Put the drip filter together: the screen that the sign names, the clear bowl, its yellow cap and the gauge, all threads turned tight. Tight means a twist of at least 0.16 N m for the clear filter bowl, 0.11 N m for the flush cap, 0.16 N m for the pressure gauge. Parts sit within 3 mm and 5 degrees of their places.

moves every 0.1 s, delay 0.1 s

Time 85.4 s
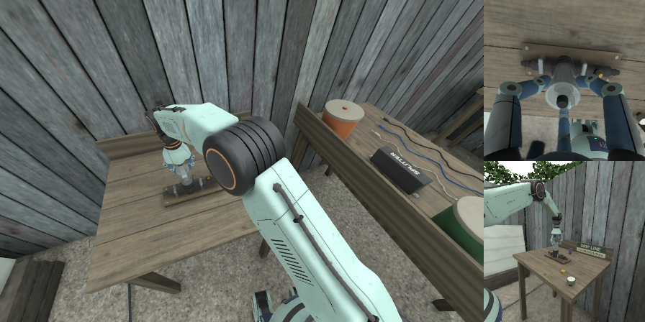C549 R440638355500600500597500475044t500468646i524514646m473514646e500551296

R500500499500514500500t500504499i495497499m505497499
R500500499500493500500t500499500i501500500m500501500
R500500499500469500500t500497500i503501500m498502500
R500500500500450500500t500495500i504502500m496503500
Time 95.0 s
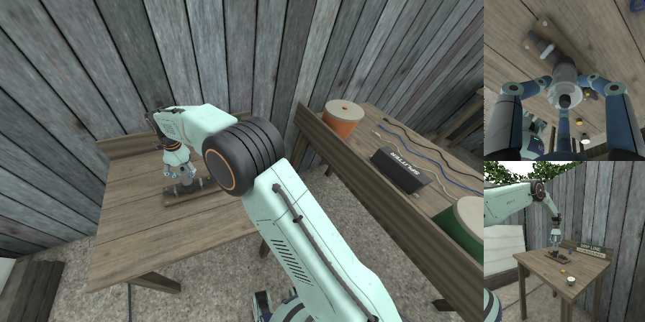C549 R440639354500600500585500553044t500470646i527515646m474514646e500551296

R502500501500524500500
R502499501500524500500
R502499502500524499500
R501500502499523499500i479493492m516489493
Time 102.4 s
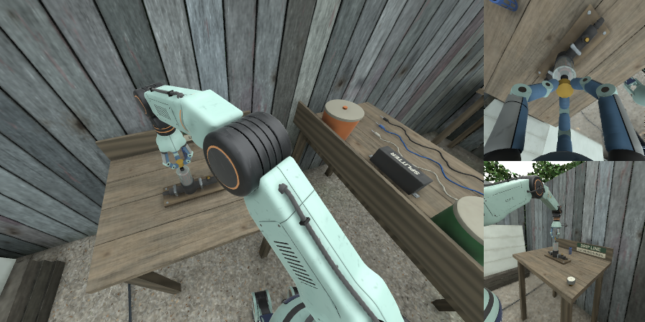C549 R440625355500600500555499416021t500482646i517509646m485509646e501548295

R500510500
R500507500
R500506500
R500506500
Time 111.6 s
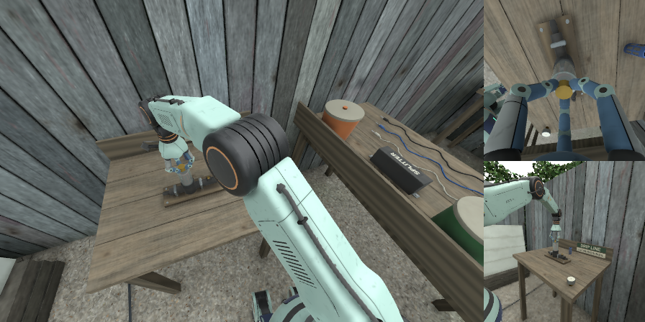C549 R440630355500600500560500580021t500481646i515508646m484510646e501548295

R502499500500559499500
R501499499500559499500
R501499499500559500500i479493488m517487489
R501499499500557500500
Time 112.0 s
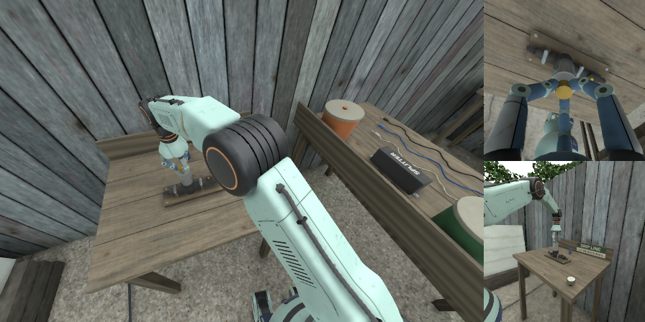C549 R440630355500600500600500505021t500481646i515508646m484510646e501548295

R501499499499549500500
R500499499499535500500t500511495i484494492m514490492
R500499499500514500500t500504499i494498498m505497498
R500499499500493500500t500499500i501500500m499501500
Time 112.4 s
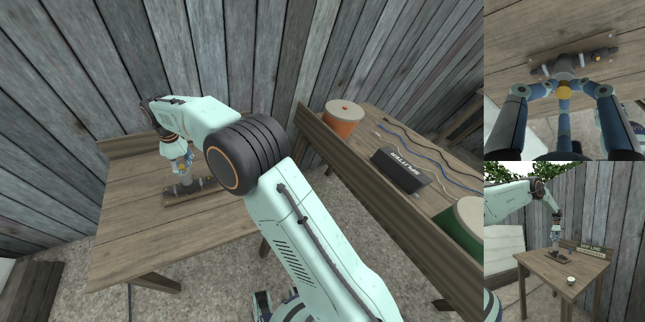C549 R440630355500600500590500457022t500480646i515509646m483510646e501548295

R500499499500468500500t500497500i503501500m498501500
R500500500500449500500t500495500i504502500m496502500
R500500500501442500500t500494500i507504500m495503500
R500500500501440500500
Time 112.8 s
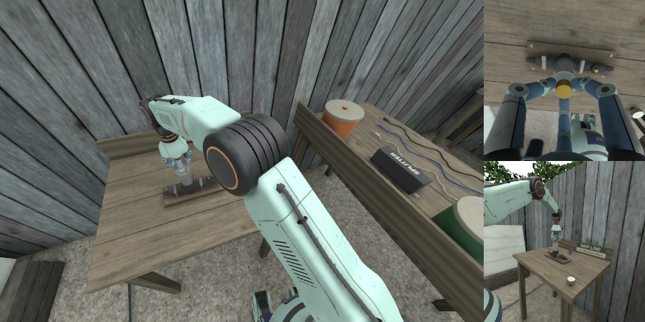C549 R440630355500600500598500518031t500476646i519511646m479511646e501548295

R500500500500440500500t500498500i504503500m498502500
R500500500500440500500i501501500
R500500500500440500500
R500500500500440500500
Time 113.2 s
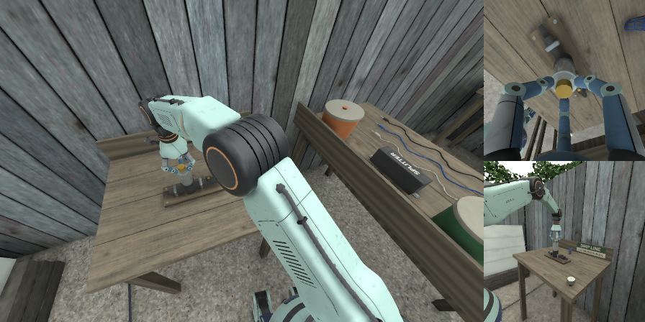C549 R440630355500600500547500588037t500473646i523513647m477513646e501548295

R500500500500440500500
R500500500500440501500
R500500500500440501500
R501500500501440500500
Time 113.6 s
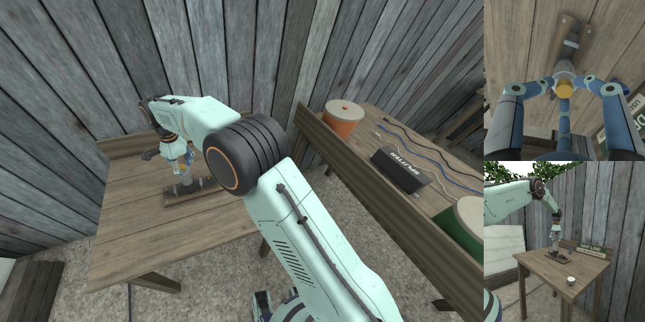C549 R440630355500600500461500592037t500473646i523513647m477513646e501548295

R500500500501440500500
R500500500500440500500
R500500500500440500500
R500500500500440500500
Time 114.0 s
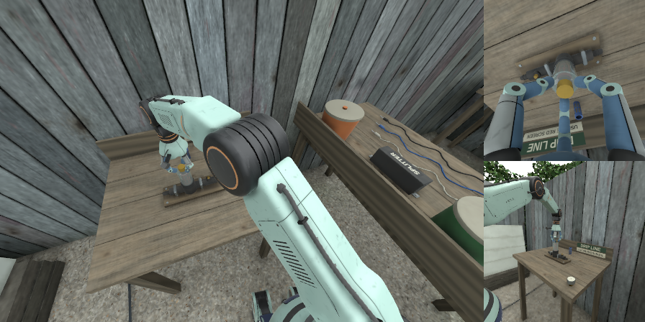C549 R440630355500600500404500527037t500473646i523513647m477513646e501548295

R500500500500440500500
R500500500501441500500
R500500500501439500500
R500500500500439500500
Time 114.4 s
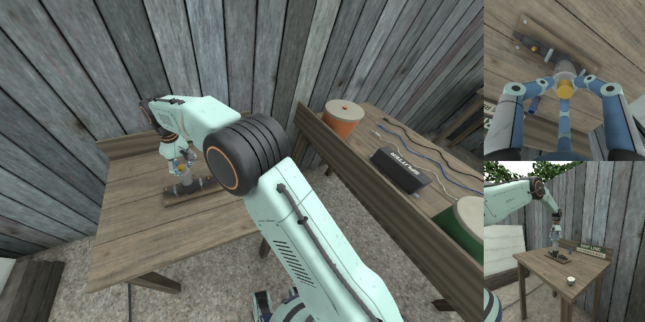C549 R440630355500600500419500441037t500473646i523513647m477513646e501548295

R500500500500441500500
R500500500500440500500
R500500500500440500500
R500500500500442501500t500504500i496498500m504498500
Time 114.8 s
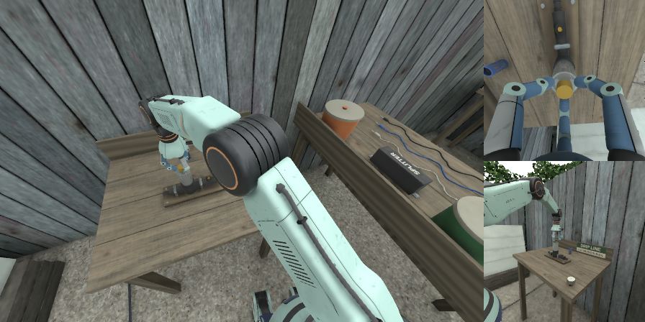C549 R440630355501600500495500400037t500473646i523513647m477513646e501549295

R500500500501447501500
R500500500501457500500t500504500i496498500m504498500
R500500500500474500500t500504500i496498500m504497500
Rt500504500i496498500m504497500
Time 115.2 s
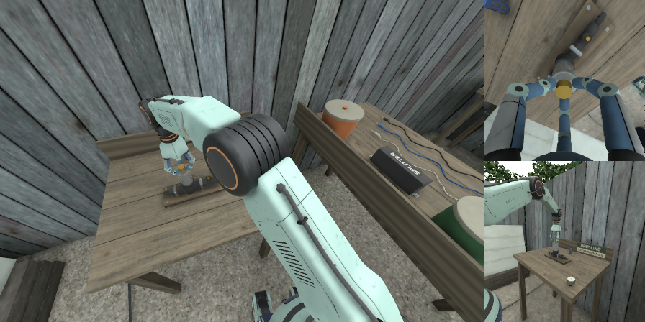C549 R440630355500600500555500417026t500479646i518511647m482511647e501548295

Rt500504500i496498500
R500500500t500499500i496497500m499500500
R500500500500502500500t500501499i499499499m502499499
R500500500500514500500t500507497i492495496m510494496
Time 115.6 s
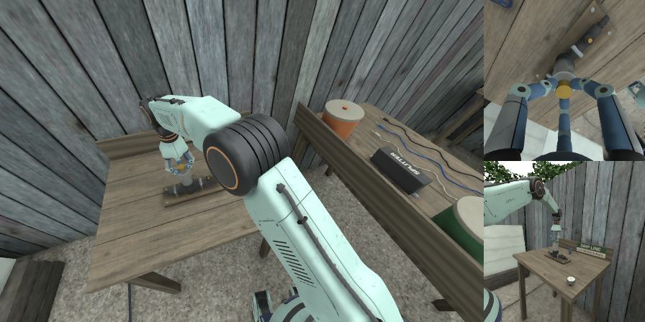C549 R440630355500600500554500416025t500479647i516509647m482511647e501548295

R500500500500528500500t500513495i486493492m516491492
R500500500500543500500m515490492
R500500500500553500500i485494492
R500500500500558499500t500511495i484493492m515489491
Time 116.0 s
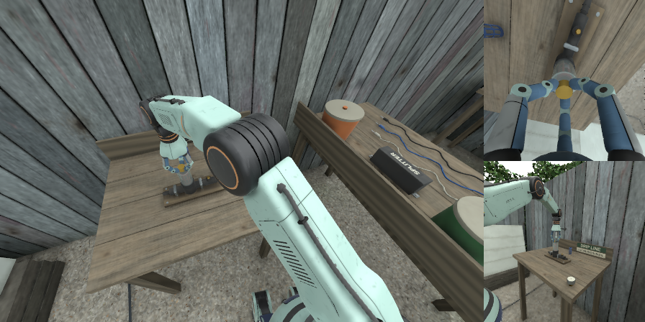C549 R440630355500600500498500400021t500482646i516508646m484511646e501548295

R500500500499559499500t500512494i482492490m517487490
R500500500499559500500t500514493i481491489m519486488
R500500501500559500500t500515493i479491488
R500500501500559500500
